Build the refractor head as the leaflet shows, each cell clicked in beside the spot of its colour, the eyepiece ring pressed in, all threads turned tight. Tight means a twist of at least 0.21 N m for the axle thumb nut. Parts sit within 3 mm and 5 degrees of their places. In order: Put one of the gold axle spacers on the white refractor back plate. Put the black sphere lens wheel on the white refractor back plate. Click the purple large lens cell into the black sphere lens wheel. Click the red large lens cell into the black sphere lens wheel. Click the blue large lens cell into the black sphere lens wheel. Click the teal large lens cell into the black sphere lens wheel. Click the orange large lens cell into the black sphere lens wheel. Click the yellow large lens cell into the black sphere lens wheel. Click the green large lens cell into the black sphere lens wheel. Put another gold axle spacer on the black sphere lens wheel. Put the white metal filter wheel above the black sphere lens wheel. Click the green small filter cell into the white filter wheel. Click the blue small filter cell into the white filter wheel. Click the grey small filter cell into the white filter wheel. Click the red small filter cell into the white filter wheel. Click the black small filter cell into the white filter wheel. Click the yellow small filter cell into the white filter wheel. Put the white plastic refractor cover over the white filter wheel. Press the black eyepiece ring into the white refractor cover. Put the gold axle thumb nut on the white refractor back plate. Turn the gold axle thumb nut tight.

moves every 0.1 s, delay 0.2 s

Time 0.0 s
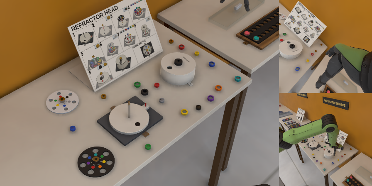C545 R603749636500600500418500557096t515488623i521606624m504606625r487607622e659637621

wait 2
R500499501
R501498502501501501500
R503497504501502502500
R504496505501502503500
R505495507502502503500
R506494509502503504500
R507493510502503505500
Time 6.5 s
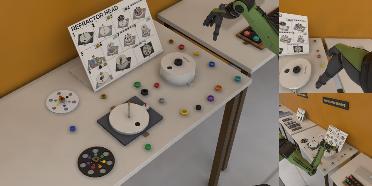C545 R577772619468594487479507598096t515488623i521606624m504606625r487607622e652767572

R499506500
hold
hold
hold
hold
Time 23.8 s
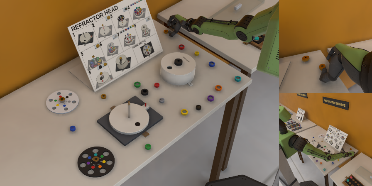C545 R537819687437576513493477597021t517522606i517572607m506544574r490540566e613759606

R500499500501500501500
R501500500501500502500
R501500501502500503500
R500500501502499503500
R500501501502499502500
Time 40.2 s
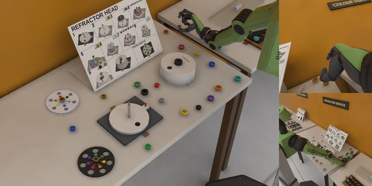C545 R547802680404521520503441581020t517522606i517572607m506544574r490540566e610754610

R501498500
hold
R500498499
R500499499500500501500
R499500500500500500500
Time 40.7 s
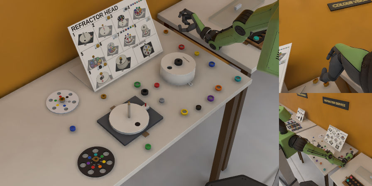C545 R547802679404520519503440580020t517522606i517572607m506544574r490540566e611755610

R500501501500500499500
R500501501
R500501500
R499501500
R499501501500500499500
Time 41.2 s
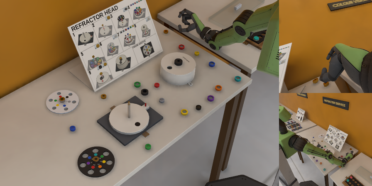C545 R547802680404521519503440580020t517522606i517572607m506544574r490540566e612755610

R499501501
R500501501
R500501501499500500500
hold
R499501500500500499500
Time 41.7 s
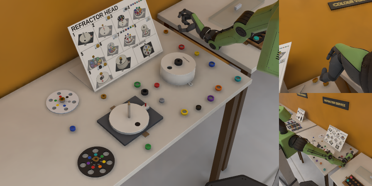C545 R547802680404522519502440580020t517522606i517572607m506544574r490540566e612756610

R499501500
R500501501500499499500
R499501502499499499500
R500501502499499498500
R499500501499499497500
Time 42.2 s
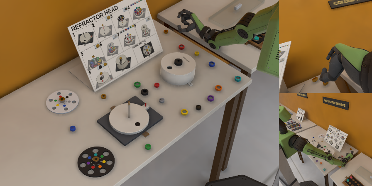C545 R547803680404523518501441581020t517522606i517572607m506544574r490540566e615757609

R499500501498499497500
R500499500498499497500
R500499500498499496500
R500499500498500496500
R500499499498500497500
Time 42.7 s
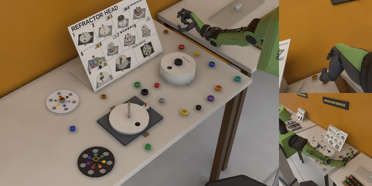C545 R546803681406529515496444583020t517522606i517572607m506544574r490540566e623762606

R500499498498500497500
R500499499499500496500
R500498499499500496500
R501499499498500497500
R501499499498500497500
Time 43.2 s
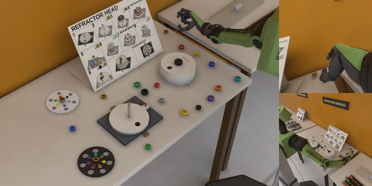C545 R547803680408537514492447585020t517522606i517572607m506544574r490540566e630765604

hold
hold
R500500500499500499500
R500499499499501498500
R500499499499500498500
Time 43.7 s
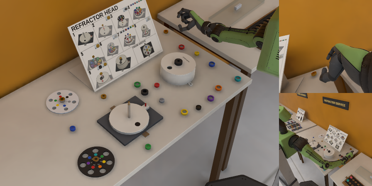C545 R547803680409540514491449586020t517522606i517572607m506544574r490540566e634766603

hold
R500499499499500498500
hold
R500499499500500499500
R500500499500500499500
